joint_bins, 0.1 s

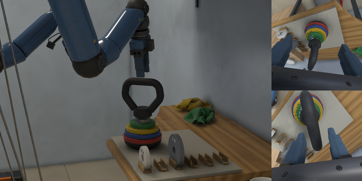R joints -14 19 103 0 -113 80, 541 -97 291, 15 4 -99, 90 42 16, 45. L joints -6 1 125 24 -110 -45, 438 92 295, 17 -41 -90, 89 45 -3, 94. Torso joints 839. Base. Camera -609 -1187 580, 70 68 -22, 70 -72 -1

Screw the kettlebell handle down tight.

128 128 128 128 128 128 123 128 128 128 128 128 128 255 128 128 128 128
